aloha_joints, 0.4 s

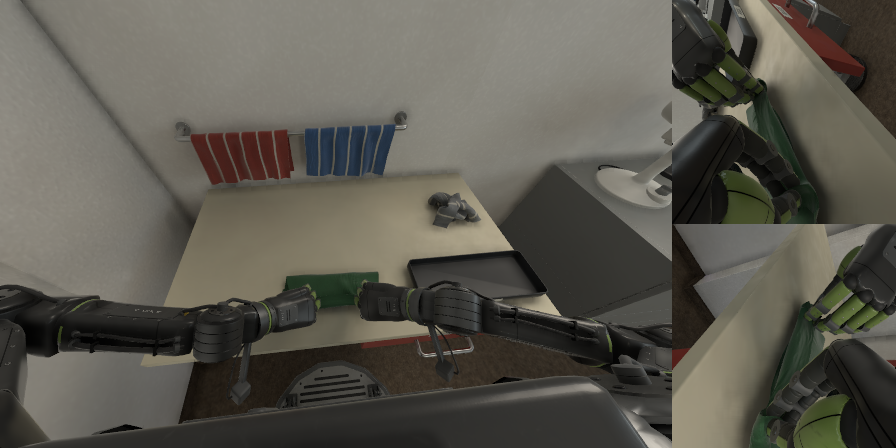R joints 15 61 -57 144 25 -47 -23, 291 -110 814, 53 0 -85, 1 100 1, 0, tips 15 40 124, 20 53 126, 4 50 125, -12 47 122, -28 49 109. L joints 60 50 -106 142 8 -52 12, 294 55 814, 53 0 -85, 1 100 0, 0, tips 16 -43 122, 21 -57 125, 4 -56 125, -13 -51 122, -27 -53 109. Torso joints 393. Base. Head -6 50. Camera 97 -8 1357, 63 -6 -77, -10 -100 0
[1.044, 0.868, -1.845, 2.474, 0.138, -0.901, 0.216, 0.00, 0.016, -0.043, 0.122, 0.021, -0.057, 0.125, 0.004, -0.056, 0.125, -0.013, -0.051, 0.122, -0.027, -0.053, 0.109, 0.257, 1.064, -1.002, 2.508, 0.440, -0.818, -0.397, 0.00, 0.015, 0.040, 0.124, 0.020, 0.053, 0.126, 0.004, 0.050, 0.125, -0.012, 0.047, 0.122, -0.028, 0.049, 0.109, 0.393, 0.000, 0.000, 0.000, -0.099, 0.880]

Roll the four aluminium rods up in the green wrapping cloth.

[1.036, 0.867, -1.873, 2.473, 0.086, -0.902, 0.238, 0.00, 0.017, -0.057, 0.116, 0.020, -0.046, 0.121, 0.004, -0.051, 0.123, -0.013, -0.051, 0.122, -0.027, -0.053, 0.109, 0.230, 1.066, -1.006, 2.506, 0.403, -0.805, -0.392, 0.00, 0.017, 0.059, 0.116, 0.020, 0.039, 0.120, 0.004, 0.045, 0.122, -0.012, 0.047, 0.122, -0.028, 0.049, 0.109, 0.394, 0.000, 0.000, 0.000, -0.097, 0.879]
